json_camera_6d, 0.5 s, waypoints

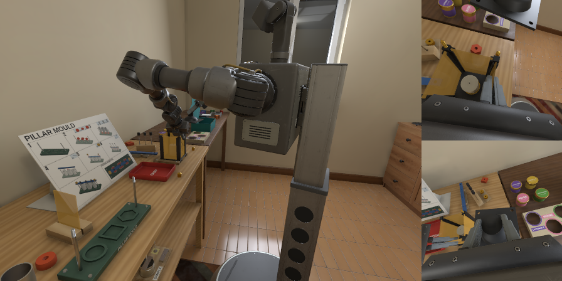R -121 -174 1287, -73 58 35, 23 -28 93, 41. L -157 -18 1170, 11 52 85, 98 8 -18, 2. Base. Camera 1267, 2 -95 -30
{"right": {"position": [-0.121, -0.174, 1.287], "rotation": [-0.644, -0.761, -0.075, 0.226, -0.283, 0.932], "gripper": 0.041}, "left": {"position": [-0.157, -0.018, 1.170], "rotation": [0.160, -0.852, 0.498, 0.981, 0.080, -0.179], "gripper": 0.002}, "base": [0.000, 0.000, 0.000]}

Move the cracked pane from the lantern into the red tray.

{"right": {"position": [-0.121, -0.175, 1.286], "rotation": [-0.644, -0.761, -0.075, 0.226, -0.283, 0.932], "gripper": 0.001}, "left": {"position": [-0.160, -0.163, 1.111], "rotation": [0.187, -0.852, 0.490, 0.979, 0.119, -0.166], "gripper": 0.000}, "base": [0.000, 0.000, 0.000]}
